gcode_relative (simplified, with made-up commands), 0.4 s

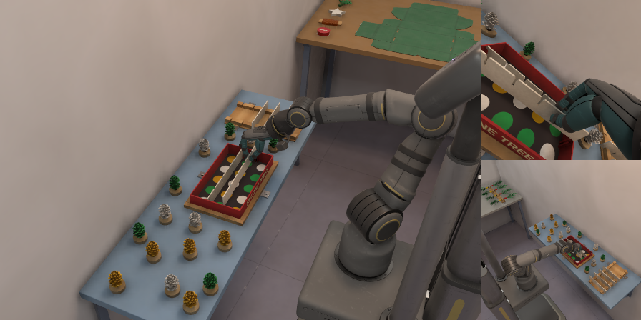R 425 -103 67, 13 9 -99, 99 -3 13, 0, tips 13 34 103, 17 44 105, 4 45 104. Base. Camera 13 876 966, 31 -69 -65, -91 -41 0

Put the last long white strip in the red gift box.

G91 G1 X0.3 Y-1.2 Z-9.1 A2.7 B0.0 C0.0 S0.0
